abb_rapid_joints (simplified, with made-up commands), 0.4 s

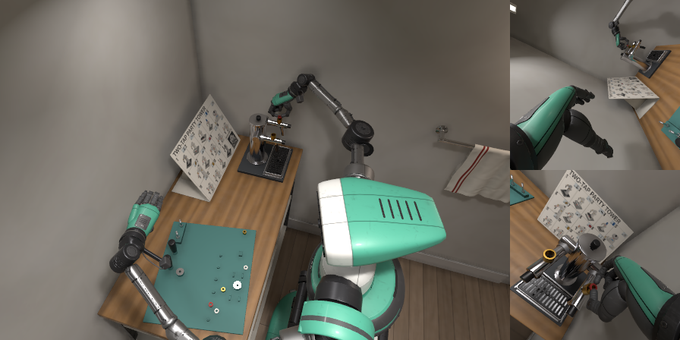R joints 71 91 -52 56 108 -76 -44, 409 -687 1034, -5 2 -100, 99 16 -4, 4, tips 18 33 107, 19 58 108, 6 45 64, -10 42 57, -22 41 52. L joints 89 30 -57 66 122 -60 -76, 642 30 1162, 42 -50 -76, 14 86 -49, 96, tips 15 12 123, 21 -106 124, 4 -106 125, -13 -107 122, -28 -104 102. Torso joints 249. Base. Camera 169 501 2084, 18 -62 -76, -95 -30 2
T_ROB_R: MoveAbsJ [71.1,90.8,-51.9,56.5,108.4,-76.4,-44.5], v10, fine, tool0;
T_ROB_R: g_MoveTo 3.9;
T_ROB_R: Set_thumb [17.5,32.7,106.9];
T_ROB_R: Set_index [18.8,58.3,108.3];
T_ROB_R: Set_middle [6.3,44.9,63.7];
T_ROB_R: Set_ring [-9.9,42.2,56.6];
T_ROB_R: Set_little [-21.6,41.4,51.9];
T_ROB_L: MoveAbsJ [88.8,30.1,-57.1,65.7,121.7,-60.1,-75.8], v10, fine, tool0;
T_ROB_L: g_MoveTo 96.0;
T_ROB_L: Set_thumb [15.1,12.0,123.1];
T_ROB_L: Set_index [21.1,-105.7,124.2];
T_ROB_L: Set_middle [4.0,-106.2,125.3];
T_ROB_L: Set_ring [-12.5,-106.9,121.5];
T_ROB_L: Set_little [-28.1,-104.4,102.2];
Set_torso [249.5];
Set_base [0.0,0.0,0.0];

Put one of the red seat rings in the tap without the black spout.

T_ROB_R: MoveAbsJ [70.3,91.4,-52.7,57.1,109.6,-75.3,-44.7], v20, fine, tool0;
T_ROB_R: g_MoveTo 0.0;
T_ROB_R: Set_thumb [17.2,36.7,104.8];
T_ROB_R: Set_index [19.5,53.5,105.8];
T_ROB_R: Set_middle [6.4,44.2,63.3];
T_ROB_R: Set_ring [-10.4,41.7,57.0];
T_ROB_R: Set_little [-21.0,40.6,52.7];
